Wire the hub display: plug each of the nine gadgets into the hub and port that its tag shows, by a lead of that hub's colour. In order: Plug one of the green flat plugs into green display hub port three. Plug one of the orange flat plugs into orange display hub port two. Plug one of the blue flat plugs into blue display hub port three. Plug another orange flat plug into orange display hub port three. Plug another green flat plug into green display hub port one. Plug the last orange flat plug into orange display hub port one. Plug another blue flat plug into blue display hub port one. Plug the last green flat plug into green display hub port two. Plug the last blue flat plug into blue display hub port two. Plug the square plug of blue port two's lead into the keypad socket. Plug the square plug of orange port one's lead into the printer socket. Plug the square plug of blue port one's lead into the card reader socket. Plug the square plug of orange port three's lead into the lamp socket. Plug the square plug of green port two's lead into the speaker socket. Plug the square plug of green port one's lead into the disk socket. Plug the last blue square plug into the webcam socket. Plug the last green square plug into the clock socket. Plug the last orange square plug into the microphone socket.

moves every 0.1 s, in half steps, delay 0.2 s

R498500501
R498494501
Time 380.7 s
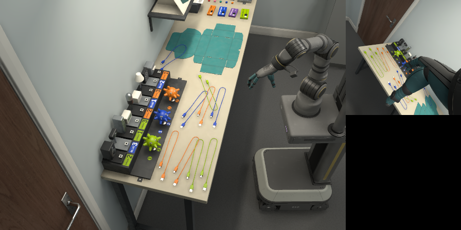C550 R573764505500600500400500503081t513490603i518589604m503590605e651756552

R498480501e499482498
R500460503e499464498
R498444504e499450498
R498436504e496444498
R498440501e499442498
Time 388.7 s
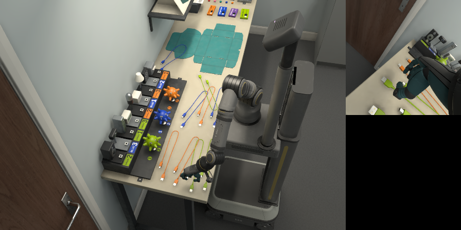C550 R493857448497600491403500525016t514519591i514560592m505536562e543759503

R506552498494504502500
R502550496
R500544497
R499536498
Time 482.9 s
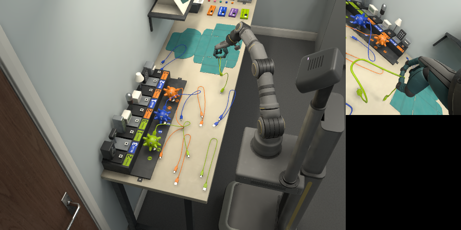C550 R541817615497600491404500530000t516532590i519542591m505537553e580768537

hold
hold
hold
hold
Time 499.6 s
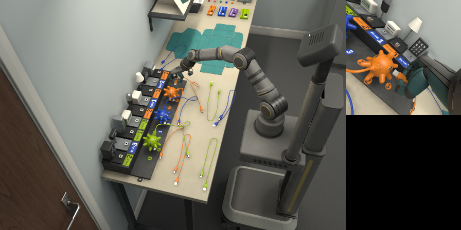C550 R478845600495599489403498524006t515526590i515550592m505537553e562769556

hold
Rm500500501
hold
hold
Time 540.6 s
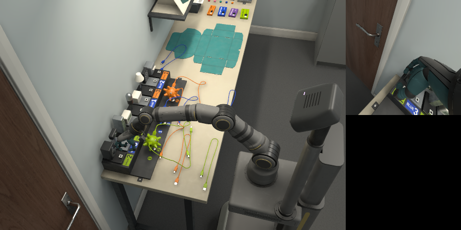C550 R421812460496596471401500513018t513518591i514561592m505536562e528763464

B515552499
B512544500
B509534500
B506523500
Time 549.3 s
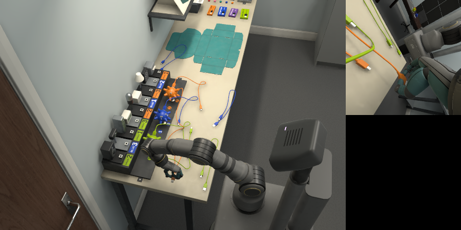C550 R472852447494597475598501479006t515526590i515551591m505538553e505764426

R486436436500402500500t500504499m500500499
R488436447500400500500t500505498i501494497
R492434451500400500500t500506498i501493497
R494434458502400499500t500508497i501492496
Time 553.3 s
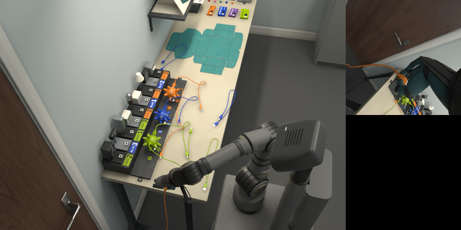C550 R469786402503597525401500513006t515526591i515550591m505537552e564744425

hold
hold
hold
hold
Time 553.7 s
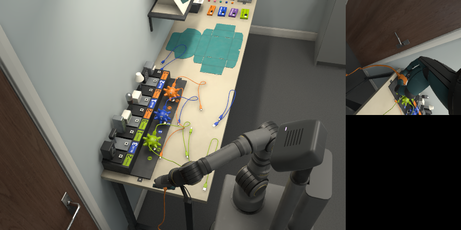C550 R469786402504597525401500513006t515526591i515550591m505537552e564744425

hold
hold
hold
hold
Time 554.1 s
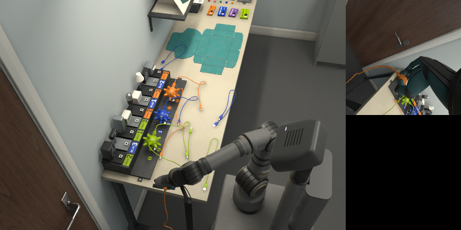C550 R469786402504597525401500513006t515526591i515550591m505537552e564744425

hold
hold
hold
hold
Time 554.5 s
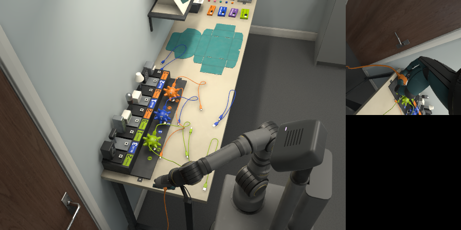C550 R469786402504597525401500513006t515526591i515550591m505537552e564744425

hold
hold
hold
hold
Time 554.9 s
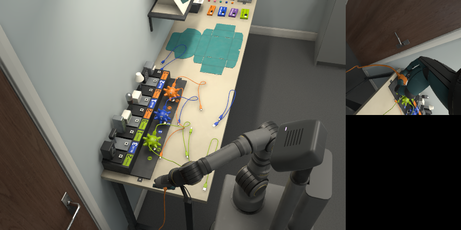C550 R469786402504597525401500513006t515526591i515550591m505537552e564744425

hold
hold
hold
hold
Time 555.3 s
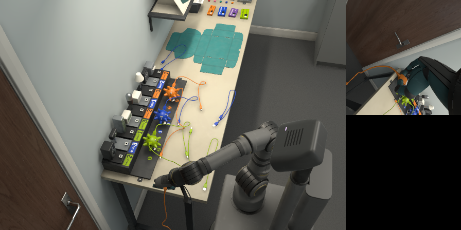C550 R469786402504597525401500513006t515526591i515550591m505537552e564744425

hold
hold
hold
hold
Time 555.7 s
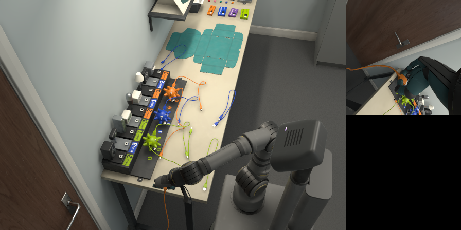C550 R469786402504597525401500513006t515526591i515550591m505537552e564744425

hold
hold
hold
hold
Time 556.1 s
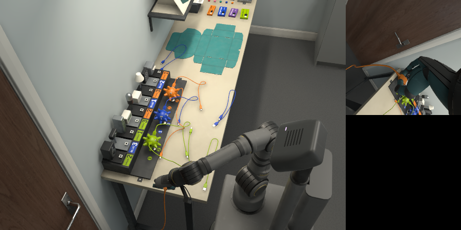C550 R469786402504597525401500513006t515526591i515550591m505537552e564744425

hold
hold
hold
hold
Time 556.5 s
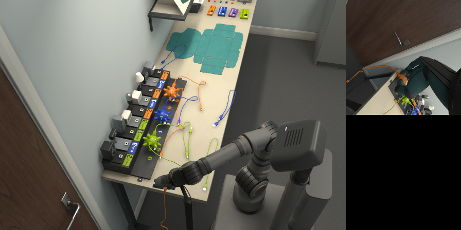C550 R469786402504597525401500513006t515526591i515550591m505537552e564744425

hold
hold
hold
hold
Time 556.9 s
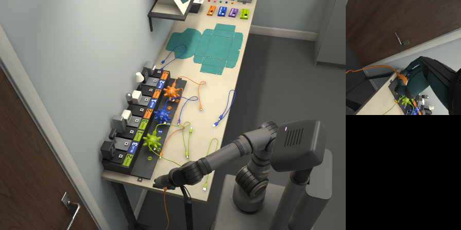C550 R469786402504597525401500513006t515526591i515550591m505537552e564744425

hold
hold
hold
hold
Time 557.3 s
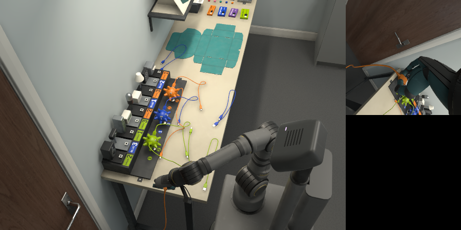C550 R469786402504597525401500513006t515526591i515550591m505537552e564744425

hold
hold
hold
hold
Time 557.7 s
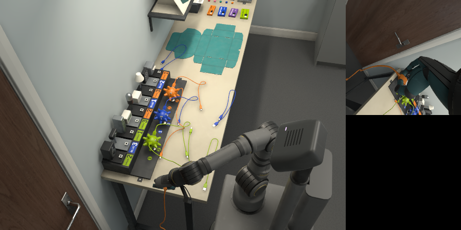C550 R469786402504597525401500513006t515526591i515550591m505537552e564744425

hold
hold
hold
hold
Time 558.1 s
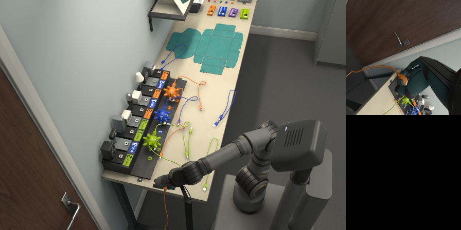C550 R469786402504597525401500513006t515526591i515550591m505537552e564744425

hold
hold
hold
hold
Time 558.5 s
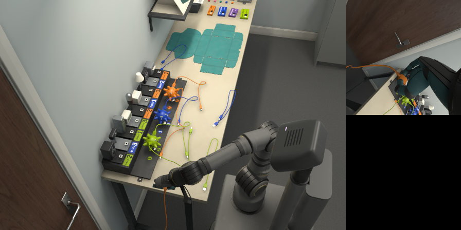C550 R469786402504597525401500513006t515526591i515550591m505537552e564744425

hold
hold
hold
hold
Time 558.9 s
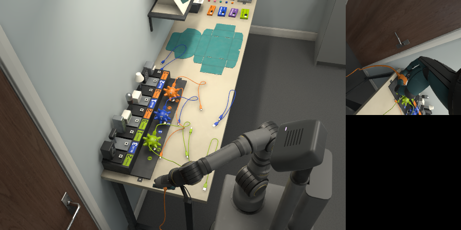C550 R469786402504597525401500513006t515526591i515550591m505537552e564744425

hold
hold
hold
hold
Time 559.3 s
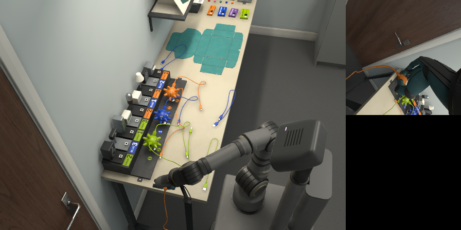C550 R469786402504597525401500513006t515526591i515550591m505537552e564744425

hold
R501484504
R504466509
R509440513
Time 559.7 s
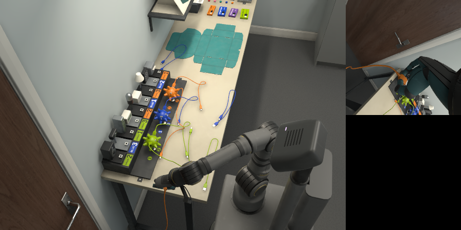C550 R469786402504597525401500513006t515526591i515550591m505537552e564744425

R513420518
R515408521
R516404523
R520404528
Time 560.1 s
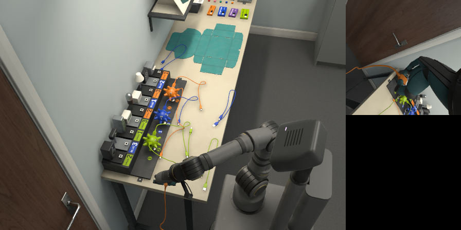C550 R470779404503597525401500513006t515526591i515550591m505537552e565744426

R522406531t499506498i501493496
R528410542t500508497i502492495
R530416552t500509496i502491494
R536428563t500510496i502490494
